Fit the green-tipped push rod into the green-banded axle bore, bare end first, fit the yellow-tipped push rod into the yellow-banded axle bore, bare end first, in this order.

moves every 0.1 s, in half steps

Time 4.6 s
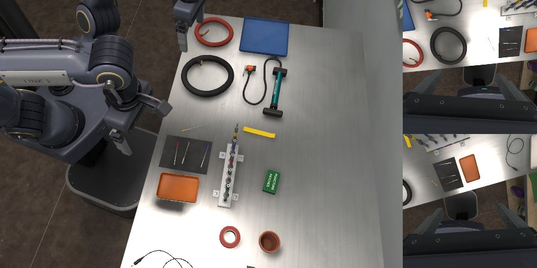C561 R465651339500600500461500408110e387588337 L496652417500600500461500408110e441588472

R499498501 L499498501500500500460
L506504489494508497460
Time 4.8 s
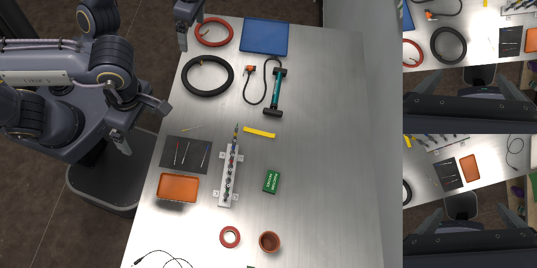C561 R465651339500600500461500408110e387588337 L496652417500600500461500408108e441588472

L517512469487520493460
R497500500 L529522449480532489460
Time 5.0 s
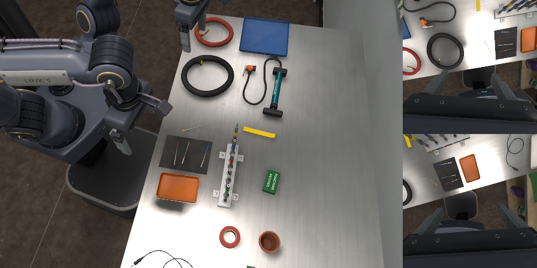C561 R465651339500600500461500408110e387588337 L499654412503600494453496412079e442588472

L539528434476542484460
L541528425473546484460
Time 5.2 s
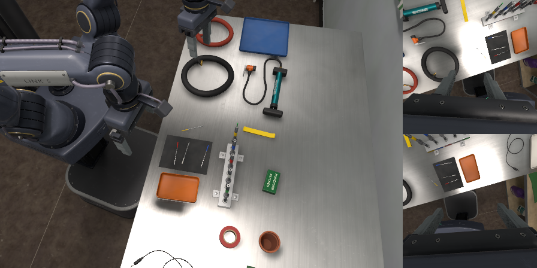C561 R465651339500600500461500408110e387588337 L503657405506599485440492421050e444589471

L544530420470550481465
L546530421469550483500
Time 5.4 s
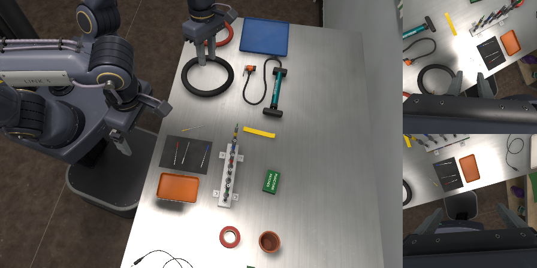C561 R465651339500600500461500408110e387588337 L508660397508596473426488434023e448590468

L543530421469550483500
L541528422469550483500
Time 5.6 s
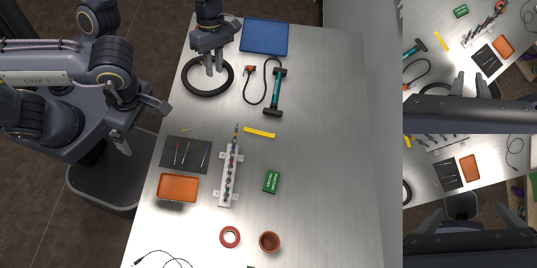C561 R465651339500600500461500408110e387588337 L512663389508592462415486449022e453592466

L540526424469550483500
L541528422468550481500
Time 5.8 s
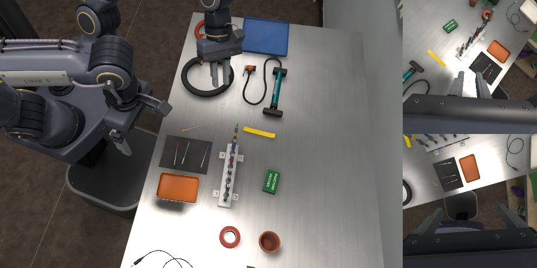C561 R465651339500600500461500408110e387588337 L517666381505587451406487467022e459595465

L540528424469548483500
L537528424470548481500
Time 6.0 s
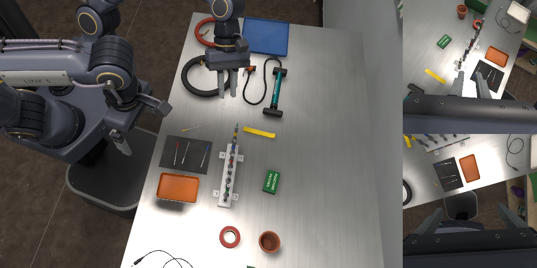C561 R465651339500600500461500408110e387588337 L521669373501581442402490485022e467599463

L537528427470548481500
L530532439473542484500
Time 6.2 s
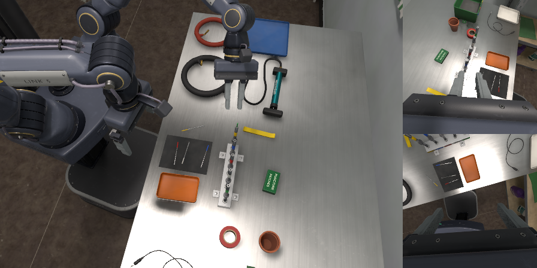C561 R465651339500600500461500408110e387588337 L525673365495575434400496503022e475606461

L521536456479530490500
L510526476489516494500
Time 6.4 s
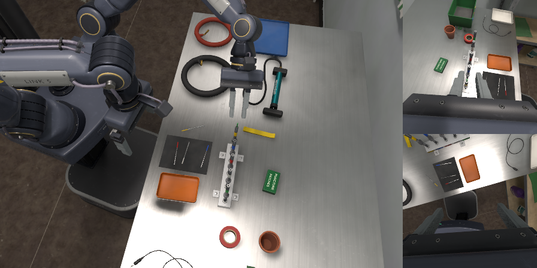C561 R465651339500600500461500408110e387588337 L527677361491571430401499512022e482613460

L503512489
hold
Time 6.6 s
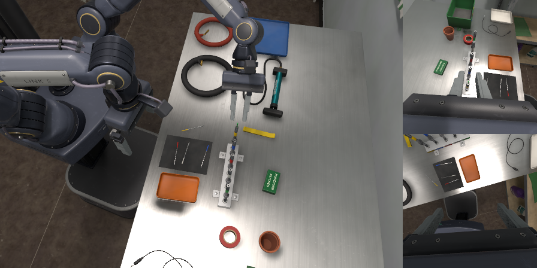C561 R465651339500600500461500408110e387588337 L528677361491571430401500513022e484615459

hold
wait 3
L496496501
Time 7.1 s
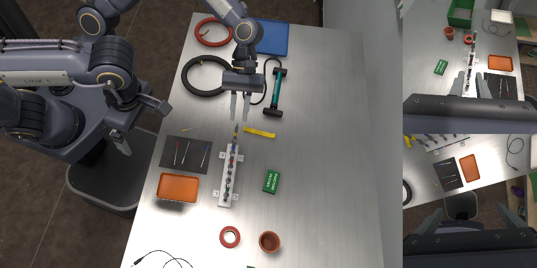C561 R465651339500600500461500408110e387588337 L527677361491571430401500513022e484615459

hold
hold
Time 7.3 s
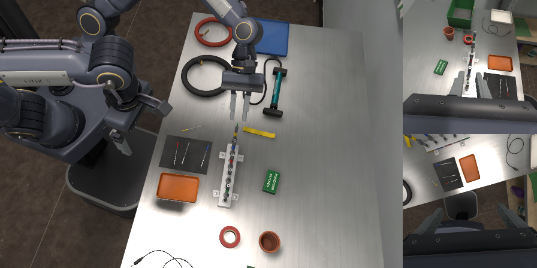C561 R465651339500600500461500408110e387588337 L527677361491571430401500513022e483614459

hold
L500514500
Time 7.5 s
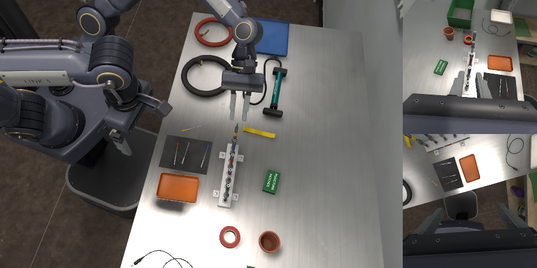C561 R465651339500600500461500408110e387588337 L527677361491571430401500513022e483614459

L501528501
L501536501
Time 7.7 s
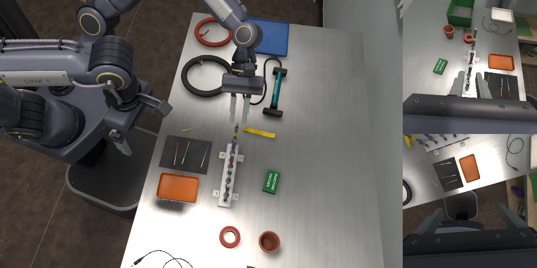C561 R465651339500600500461500408110e387588337 L528681361491571430401500513022e484616459

L500530500
L497528500
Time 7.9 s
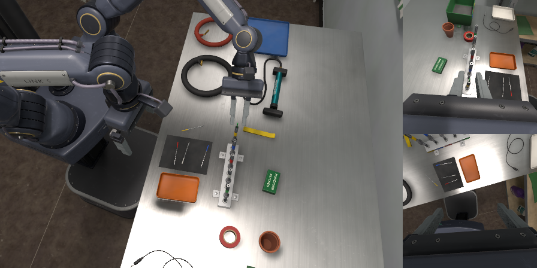C561 R465651339500600500461500408110e387588337 L528684361491571430401500513022e486617459

L497522500
L496514501
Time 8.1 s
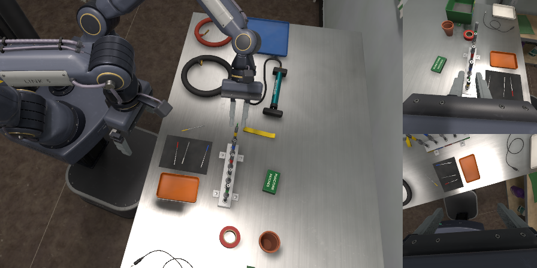C561 R465651339500600500461500408110e387588337 L528686360491571430401500513022e486618459

L499504501
hold
L499498501500500500478
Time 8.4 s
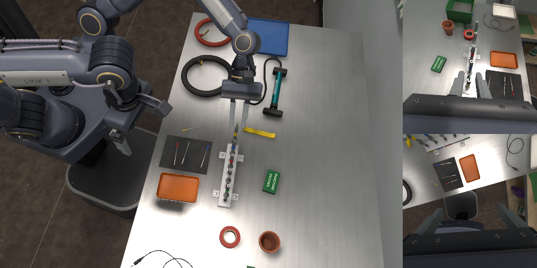C561 R465651339500600500461500408110e387588337 L528687361491571430401500513022e486618459

hold
hold
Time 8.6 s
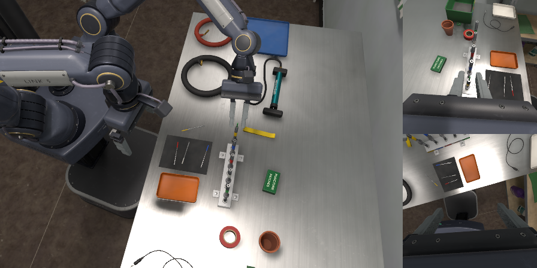C561 R465651339500600500461500408110e387588337 L528687361491571430401500513019e486618459

hold
hold
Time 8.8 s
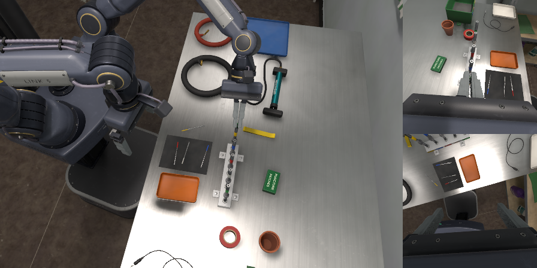C561 R465651339500600500461500408110e387588337 L528687361491571430401500513002e486618459

hold
hold
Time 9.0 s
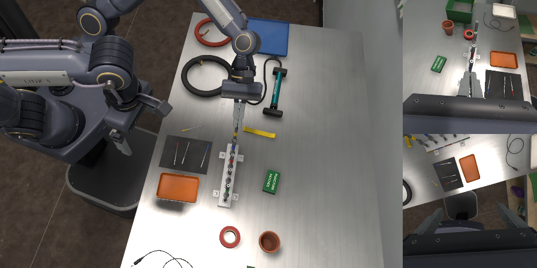C561 R465651339500600500461500408110e387588337 L528687361491571430401500513002e486618459

hold
L499480501
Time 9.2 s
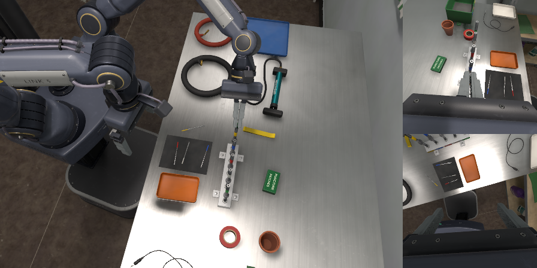C561 R465651339500600500461500408110e387588337 L528687361491571430401500513002e486618459

L499460501
L497440500
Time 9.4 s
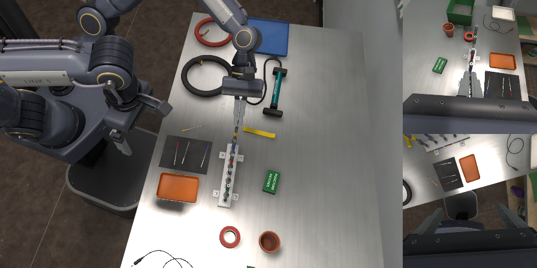C561 R465651339500600500461500408110e387588337 L528682361491571430401500513002e485617459

L497432500
L497424500
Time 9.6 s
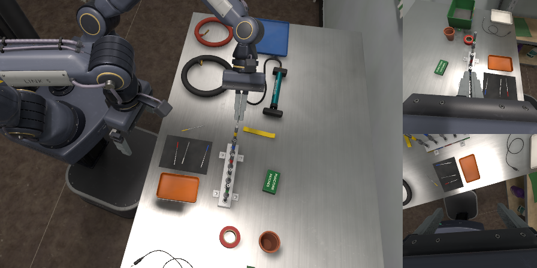C561 R465651339500600500461500408110e387588337 L528674361491571430401500513002e483614459

L496426493
L490444462
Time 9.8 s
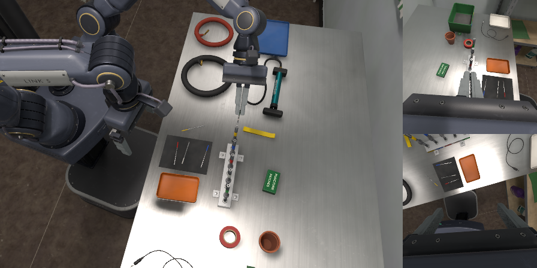C561 R465651339500600500461500408110e387588337 L527667359491571430401500513002e481612459

L483464429
L478486404
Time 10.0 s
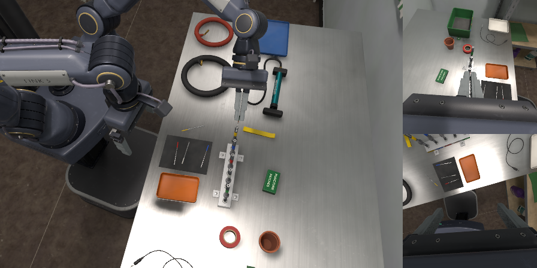C561 R465651339500600500461500408110e387588337 L526664351490571430401500513002e481612454

L477496397
L475502395
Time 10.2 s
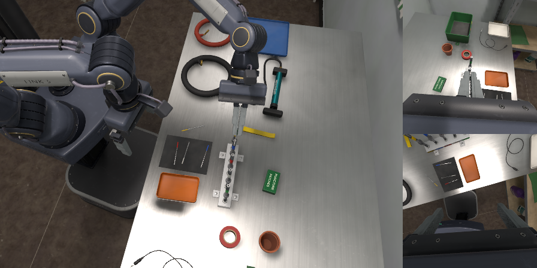C561 R465651339500600500461500408110e387588337 L523664340490571430401499513002e482614445

L477502397499500499500
L475502395
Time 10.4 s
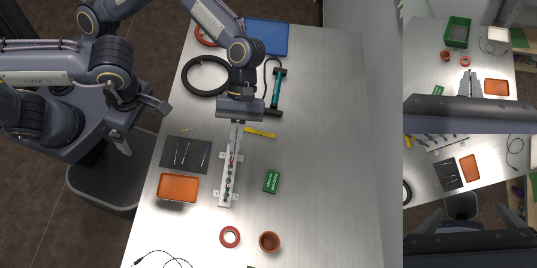C561 R465651339500600500461500408110e387588337 L521665329490571430401500514002e482617436

L479504405
L482516431
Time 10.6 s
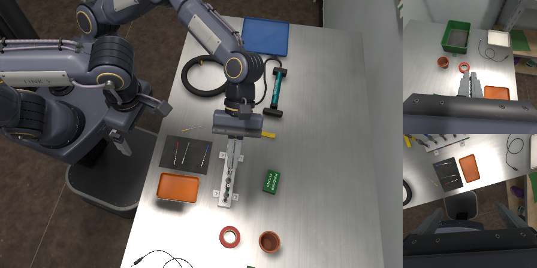C561 R465651339500600500461500408110e387588337 L519666319490571430401500514002e481620427

L490528462
L497524486
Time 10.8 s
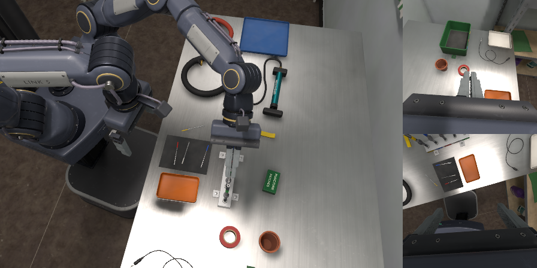C561 R465651339500600500461500408110e387588337 L518669316491571430401500513002e481623423

L499510499
hold
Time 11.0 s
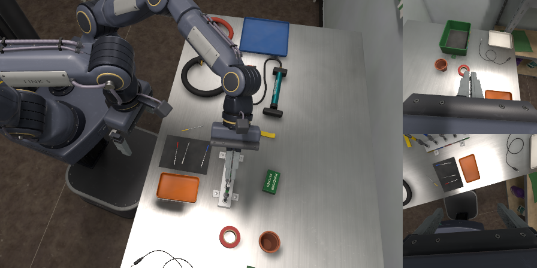C561 R465651339500600500461500408110e387588337 L518670316491571430401500513002e481624423

hold
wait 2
L499500501
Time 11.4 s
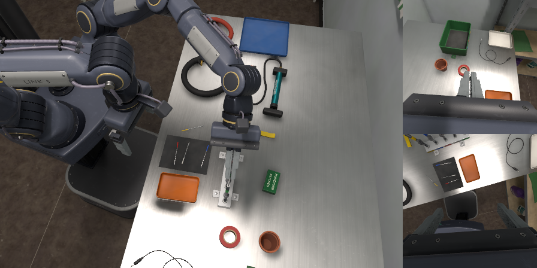C561 R465651339500600500461500408110e386588337 L518670316491571430401500513002e481624423

hold
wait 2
L499500504
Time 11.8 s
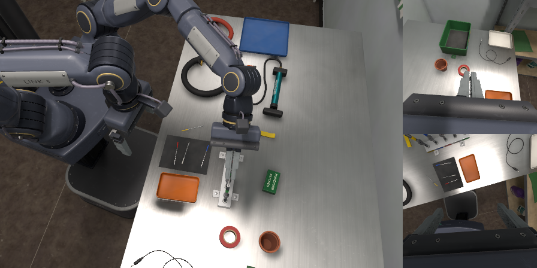C561 R465651339500600500461500408110e387588337 L518670315491571430401500513002e481624423

hold
L500502503
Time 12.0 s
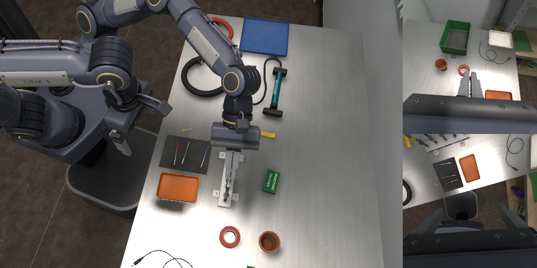C561 R465651339500600500461500408110e387588337 L518670316491571430401500513002e482624423

hold
L499502501
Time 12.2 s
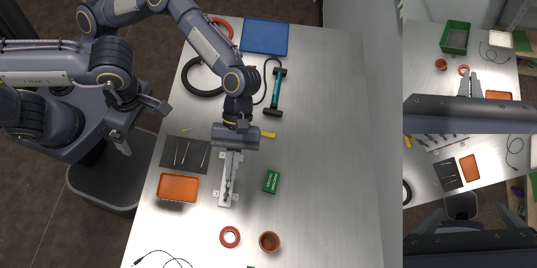C561 R465651339500600500461500408110e387588337 L519671316491571430401500513002e482624423

L497502503
L497504503
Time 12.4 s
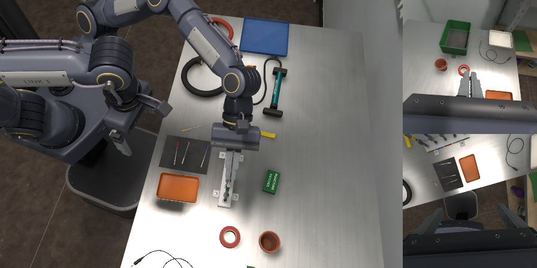C561 R465651339500600500461500408110e387588337 L518671316491571430401500513002e482624423

hold
L499502501
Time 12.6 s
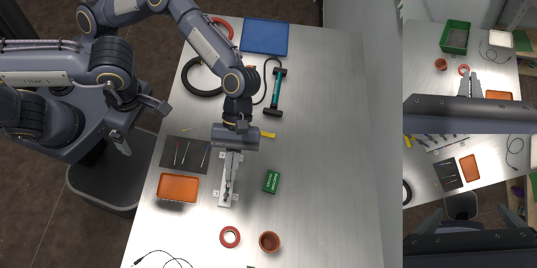C561 R465651339500600500461500408110e387588337 L519671316491571430401500513002e482624423

hold
hold
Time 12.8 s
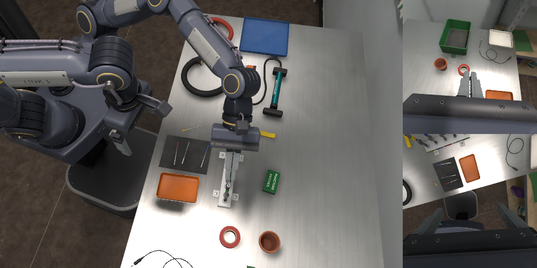C561 R465651339500600500461500408110e387588337 L519672316491571430401500513002e482624423

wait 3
L497496503
hold
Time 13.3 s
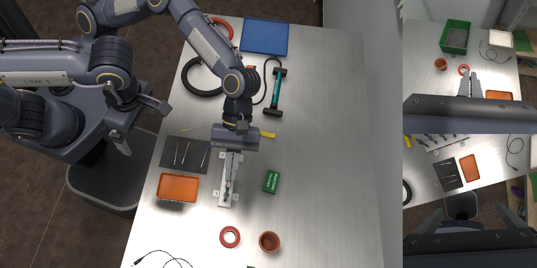C561 R465651339500600500461500408110e387588337 L519672316491571430401500513002e482624423

hold
hold
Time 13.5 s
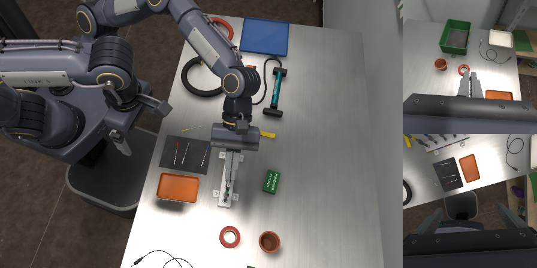C561 R465651339500600500461500408110e387588337 L518671316491571430401500513002e482624423

L499516501
L499534501
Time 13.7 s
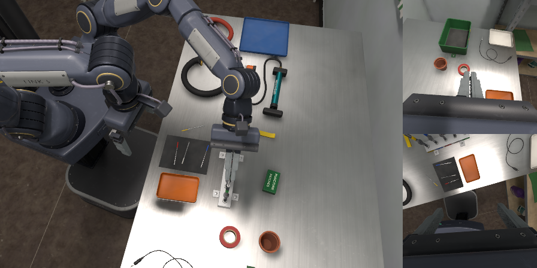C561 R465651339500600500461500408110e387588337 L518674316490571430401500513002e482624423

L500544503
L499542504
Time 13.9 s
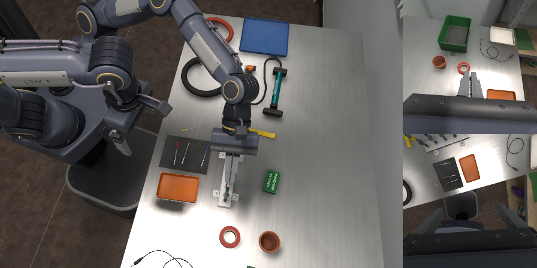C561 R465651339500600500461500408110e387588337 L519678316490571430401500513002e483626423

L497544503
L499540501
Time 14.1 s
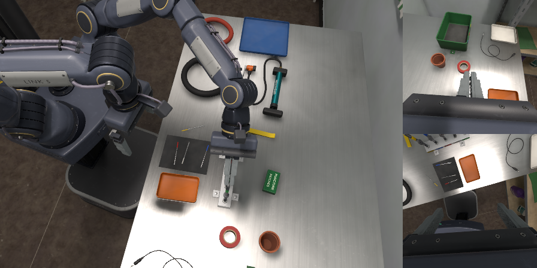C561 R465651339500600500461500408110e387588337 L518683316491571430401500513002e484627423

L499532501
L497518503
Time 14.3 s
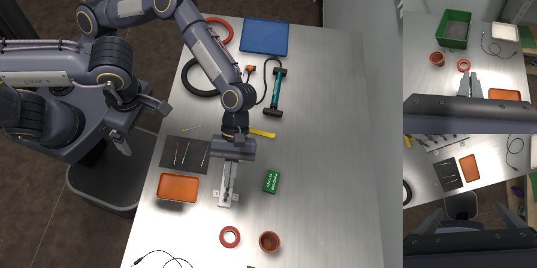C561 R465651339500600500461500408110e387588337 L519686316490571430401500514002e485629423

L497506503
hold
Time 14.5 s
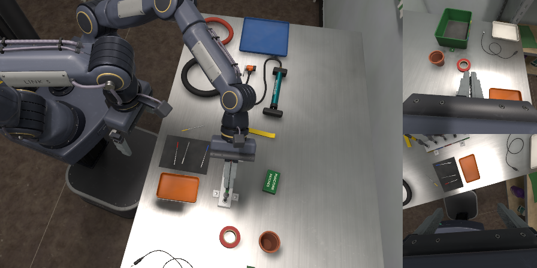C561 R465651339500600500461500408110e387588337 L519687316491571430401500513002e485629423

hold
L500500503500500500520
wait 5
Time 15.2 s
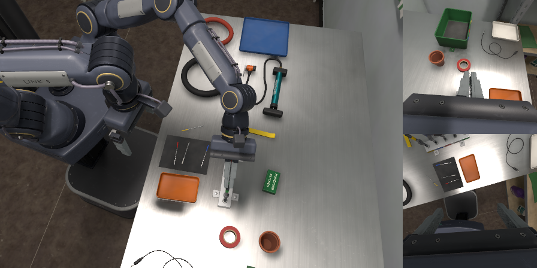C561 R465651339500600500461500408110e387588337 L519687316491571430401500513002e485629423

hold
hold
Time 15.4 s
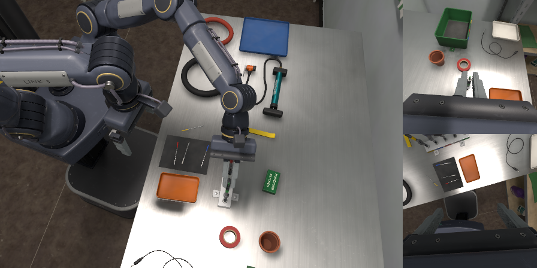C561 R465651339500600500461500408110e387588337 L519687316491571430401500513017e485629423

hold
L496496501
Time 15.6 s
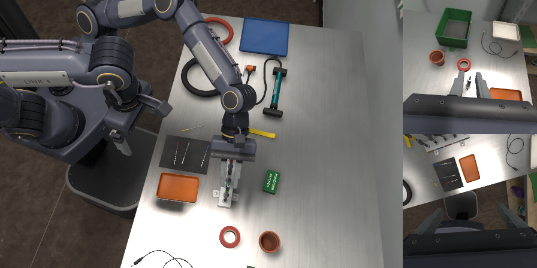C561 R465651339500600500461500408110e387588337 L519687316491571430401500513022e485629423

L497494503
L499486513
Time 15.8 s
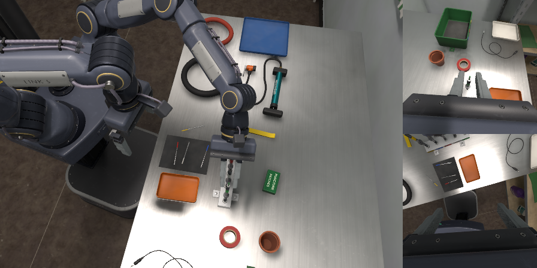C561 R465651339500600500461500408110e387588337 L519687316491571430401500513022e485629423

L501476524
L503472528
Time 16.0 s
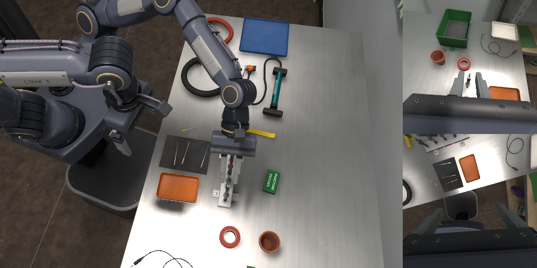C561 R465651339500600500461500408110e387588337 L519684319491571430401500513022e485627426

L501476524
L500484514
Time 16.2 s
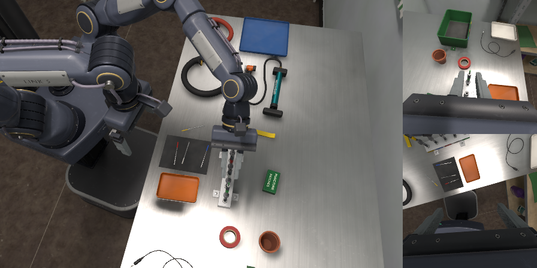C561 R465651339500600500461500408110e387588337 L519682321491571430401500513022e485625428

hold
hold
hold
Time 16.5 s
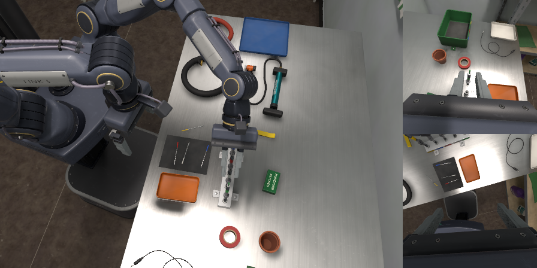C561 R465651339500600500461500408110e387588337 L519682321491571430401500513022e485625428

L481506527509504494496
L462516555516508487500
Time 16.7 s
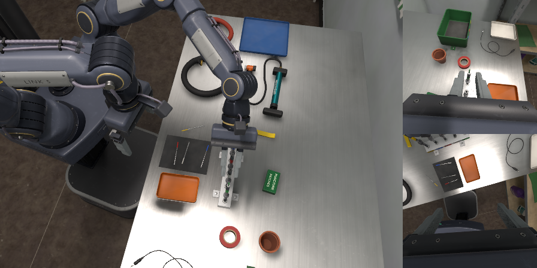C561 R465651339500600500461500408110e387588337 L518682323491572432401501514022e484623429

L444522577521512482500
L436528592527518482500
